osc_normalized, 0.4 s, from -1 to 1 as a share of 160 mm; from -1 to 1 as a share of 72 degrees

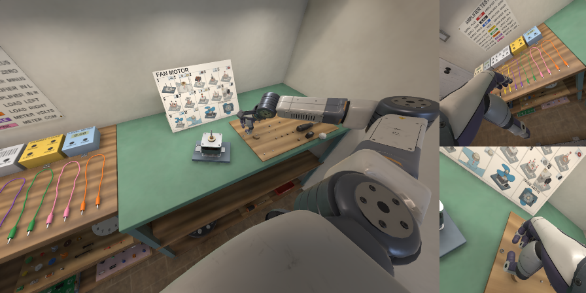R 496 -482 48, 0 1 -100, 96 -28 0, 9, tips 17 28 106, 18 61 106, 6 43 74, -10 40 66, -21 39 59. L 380 400 304, 0 0 -100, -100 0 0, 96, tips 15 12 123, 21 -106 124, 4 -106 125, -13 -107 122, -28 -104 102. Base. Camera 115 -47 529, 55 -40 -73, -59 -81 0

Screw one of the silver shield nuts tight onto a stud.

[0.001, -0.005, -0.088, 0.000, 0.003, -0.014, 0.82, 0.000, -0.003, 0.006, -0.006, 0.018, 0.013, 0.000, -0.001, 0.006, 0.000, 0.000, 0.000, 0.000, 0.000, 0.000, 0.000, 0.000, 0.000, 0.000, 0.000, 0.000, -1.00, 0.000, 0.000, 0.000, 0.000, 0.000, 0.000, 0.000, 0.000, 0.000, 0.000, 0.000, 0.000, 0.000, 0.000, 0.000, 0.000, 0.000, 0.000]
